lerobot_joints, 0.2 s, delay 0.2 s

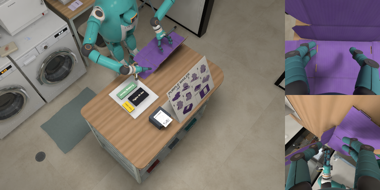R joints 72 75 -77 84 -31 49 -37, 534 -227 960, 20 78 -60, -78 -25 -58, 52, tips 0 -36 146, 12 33 147, -12 33 147. L joints 104 42 -93 110 -117 74 7, 504 47 966, 53 4 -85, 1 -100 -4, 88, tips 0 54 146, 12 -51 147, -12 -51 147. Torso joints 483. Base. Camera 1315 -1040 2575, -35 34 -87, 74 68 -4
{"right_j1.pos": 72.0, "right_j2.pos": 75.0, "right_j3.pos": -76.6, "right_j4.pos": 84.4, "right_j5.pos": -30.9, "right_j6.pos": 48.8, "right_j7.pos": -36.9, "right_grip.pos": 41, "right_thumb_x.pos": 0.0, "right_thumb_y.pos": -35.7, "right_thumb_z.pos": 145.5, "right_index_x.pos": 11.5, "right_index_y.pos": 33.0, "right_index_z.pos": 147.1, "right_middle_x.pos": -11.5, "right_middle_y.pos": 33.1, "right_middle_z.pos": 146.9, "left_j1.pos": 104.4, "left_j2.pos": 42.1, "left_j3.pos": -93.5, "left_j4.pos": 109.9, "left_j5.pos": -116.9, "left_j6.pos": 73.9, "left_j7.pos": 7.1, "left_grip.pos": 70, "left_thumb_x.pos": 0.0, "left_thumb_y.pos": 54.4, "left_thumb_z.pos": 146.3, "left_index_x.pos": 11.5, "left_index_y.pos": -50.9, "left_index_z.pos": 147.2, "left_middle_x.pos": -11.5, "left_middle_y.pos": -51.1, "left_middle_z.pos": 146.9, "t1.pos": 483.4, "forward.pos": 0.0, "left.pos": 0.0, "turn_left.pos": 0.0}

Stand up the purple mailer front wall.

{"right_j1.pos": 90.8, "right_j2.pos": 87.3, "right_j3.pos": -97.3, "right_j4.pos": 114.4, "right_j5.pos": -54.2, "right_j6.pos": 29.7, "right_j7.pos": 10.7, "right_grip.pos": 40, "right_thumb_x.pos": 0.0, "right_thumb_y.pos": -33.7, "right_thumb_z.pos": 145.5, "right_index_x.pos": 11.5, "right_index_y.pos": 33.3, "right_index_z.pos": 147.3, "right_middle_x.pos": -11.5, "right_middle_y.pos": 33.8, "right_middle_z.pos": 146.9, "left_j1.pos": 104.6, "left_j2.pos": 42.3, "left_j3.pos": -93.4, "left_j4.pos": 110.2, "left_j5.pos": -117.0, "left_j6.pos": 74.2, "left_j7.pos": 7.4, "left_grip.pos": 71, "left_thumb_x.pos": 0.0, "left_thumb_y.pos": 54.4, "left_thumb_z.pos": 145.3, "left_index_x.pos": 11.5, "left_index_y.pos": -52.9, "left_index_z.pos": 146.2, "left_middle_x.pos": -11.5, "left_middle_y.pos": -53.3, "left_middle_z.pos": 146.9, "t1.pos": 482.0, "forward.pos": 0.0, "left.pos": -0.2, "turn_left.pos": 0.0}
